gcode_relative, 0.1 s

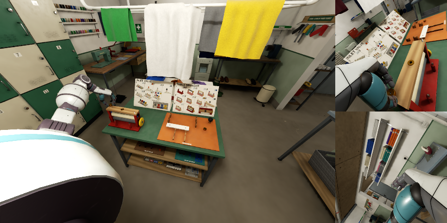R 397 -562 411, 91 39 15, 39 -92 3, 119, tips 21 -14 152, 30 130 154, 6 130 155. L 461 928 195, 0 1 -100, -94 33 0, 22, tips 22 -38 153, 30 -81 154, 5 -80 154. Base. Head 37 39. Camera 135 52 749, 62 47 -63, 61 -79 0

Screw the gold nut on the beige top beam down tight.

T2 G91 G1 X0.5 Y0.0 Z0.4 A0.1 B0.0 C2.3 S24.3
T2 M100 (thumb) -0.1 2.5 -0.3
T2 M100 (index) 0.1 -2.6 0.2
T2 M100 (middle) 0.0 -2.4 -0.9
